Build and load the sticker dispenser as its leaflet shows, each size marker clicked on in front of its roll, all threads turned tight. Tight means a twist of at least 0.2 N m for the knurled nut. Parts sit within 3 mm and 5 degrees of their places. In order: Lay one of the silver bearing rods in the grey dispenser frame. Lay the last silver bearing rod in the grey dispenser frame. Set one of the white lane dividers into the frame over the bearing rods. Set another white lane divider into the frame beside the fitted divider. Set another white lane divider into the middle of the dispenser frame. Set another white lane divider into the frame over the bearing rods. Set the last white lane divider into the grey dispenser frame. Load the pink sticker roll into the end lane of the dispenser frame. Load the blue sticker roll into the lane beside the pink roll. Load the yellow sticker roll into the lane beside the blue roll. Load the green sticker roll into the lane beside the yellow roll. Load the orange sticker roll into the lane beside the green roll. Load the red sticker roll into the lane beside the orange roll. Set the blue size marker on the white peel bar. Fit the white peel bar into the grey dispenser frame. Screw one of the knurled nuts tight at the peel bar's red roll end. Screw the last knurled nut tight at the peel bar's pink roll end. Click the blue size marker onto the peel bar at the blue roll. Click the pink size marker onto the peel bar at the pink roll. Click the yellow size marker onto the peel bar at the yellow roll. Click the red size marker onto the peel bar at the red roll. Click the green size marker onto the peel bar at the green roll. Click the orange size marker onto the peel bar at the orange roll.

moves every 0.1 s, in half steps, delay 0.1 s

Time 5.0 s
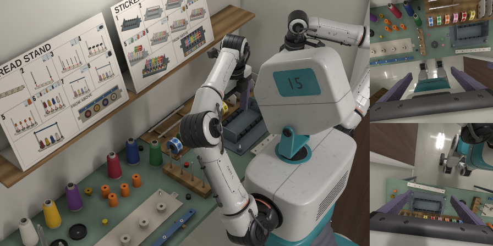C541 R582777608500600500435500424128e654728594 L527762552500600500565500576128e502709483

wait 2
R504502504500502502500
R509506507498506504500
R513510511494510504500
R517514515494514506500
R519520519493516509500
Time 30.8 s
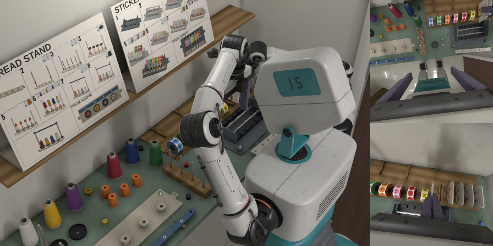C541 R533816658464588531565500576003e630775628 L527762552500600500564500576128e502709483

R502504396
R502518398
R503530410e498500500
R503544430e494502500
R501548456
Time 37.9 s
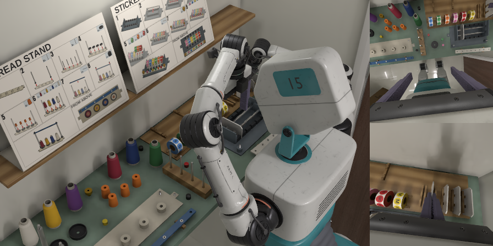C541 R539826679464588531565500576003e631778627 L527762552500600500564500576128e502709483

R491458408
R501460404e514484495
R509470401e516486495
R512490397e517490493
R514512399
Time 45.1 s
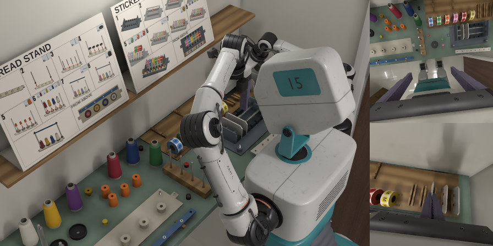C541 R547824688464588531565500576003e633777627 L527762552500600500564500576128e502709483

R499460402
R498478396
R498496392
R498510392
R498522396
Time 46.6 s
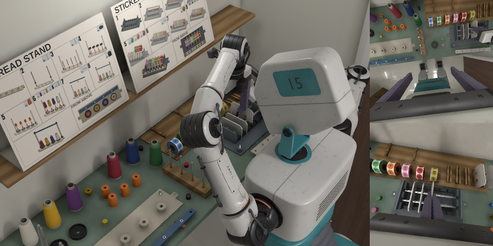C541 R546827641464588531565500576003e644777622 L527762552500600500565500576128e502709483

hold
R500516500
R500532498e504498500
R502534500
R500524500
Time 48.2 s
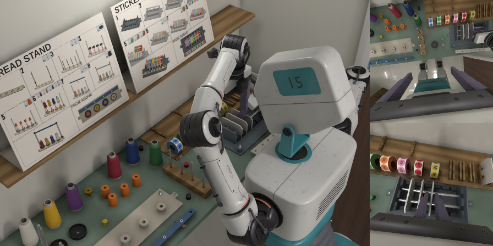C541 R546835641465588531565500576020e645778622 L527762552500600500564500576128e502708482

R502494498
R511470489
R523442484
R532432502
R532440530
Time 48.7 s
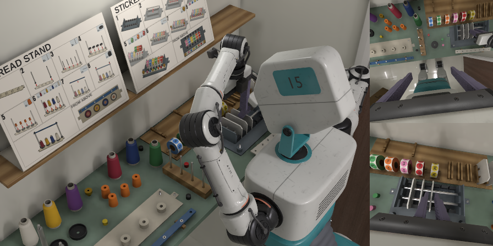C541 R549827639464588531565500576020e649776620 L527762552500600500564500576128e502708483

R525464568
R519486595
R516496607
R514498607
R514498607
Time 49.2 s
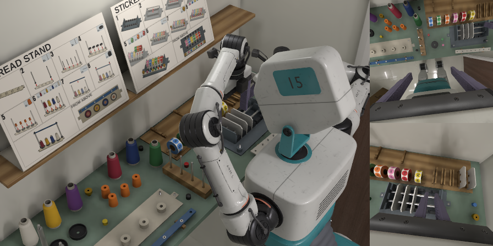C541 R555820658465589530565500576020e650776619 L527762552500600500565500576128e502708482

R516498609
R514498609
R514500605e461496519 Le500502500
R507512594502500500500e457498517
R498522576e457500515
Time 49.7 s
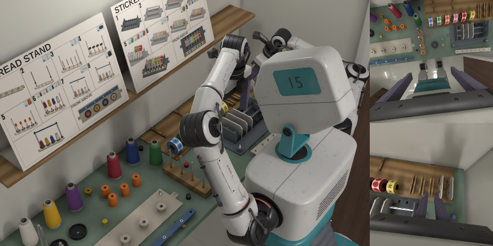C541 R559820687464589530565501576020e642776623 L527762552500600500564500576128e502708482

R492528549
R492526523
R494518506
hold
R498500500
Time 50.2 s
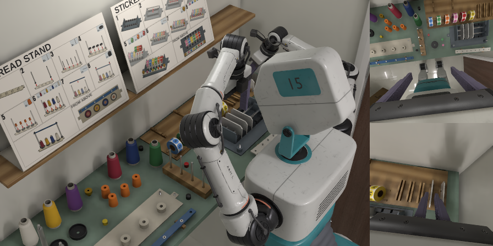C541 R558826699464589530565500576020e635777626 L527762552500600500564500576128e502709483

hold
hold
hold
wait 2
R492520507
R485540513
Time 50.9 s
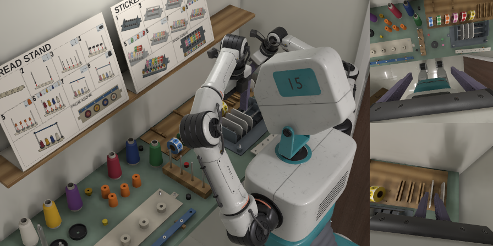C541 R558826699464588531565500576020e635777626 L527762552500600500565500576128e502709483

R483546515500498500500
R485536513
R492520507
hold
hold
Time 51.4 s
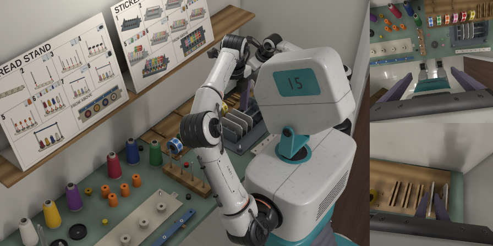C541 R554835702464588530564500577020e630779627 L527762552500600500565500576128e502709483

R500500500
hold
hold
R500500500500500500480
hold
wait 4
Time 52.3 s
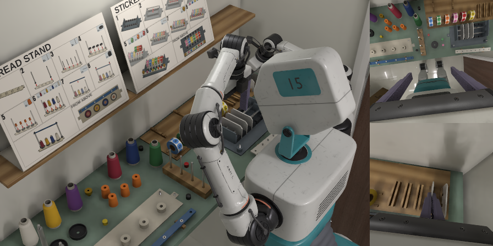C541 R554835702464588530564500576003e630779627 L527762552500600500564500576128e502709483

R500482496
R497448488
R494426468
R489422439
R494436418
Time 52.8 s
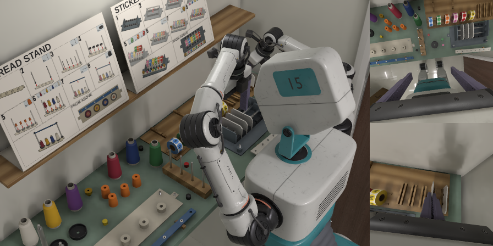C541 R553824697464588531565500576003e632777627 L527762552500600500564500576128e502709483

R495454402
R496472394
R496486390498500500500
R495502386
R495514386
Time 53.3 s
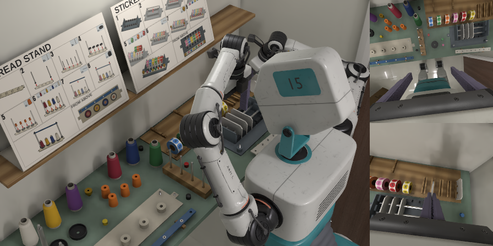C541 R552814669464588531565499576003e643775623 L527762552500600500564500576128e502709483

R496528398
R498544418
R498552444
R498544474498500500500
R500528494
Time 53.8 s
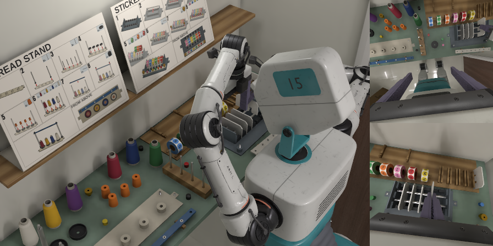C541 R551825648464588531565500576003e649776620 L527762552500600500565500576128e502709483

R500512498
hold
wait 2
R500500502
hold
hold
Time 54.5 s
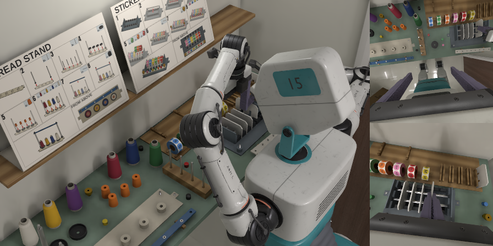C541 R551826648464588531565500576003e649777619 L527762552500600500565500576128e502709483

hold
R502518500
R502534500
R502532500
R500524498
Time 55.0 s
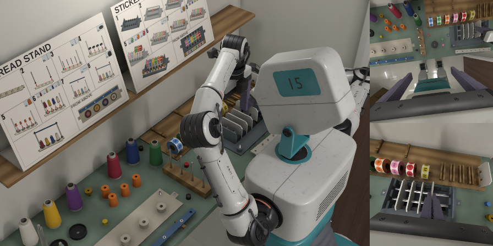C541 R551831648464588530565500576003e650777619 L527762552500600500564500576128e502709483

R500520500
R500518500
R500510500
hold
hold
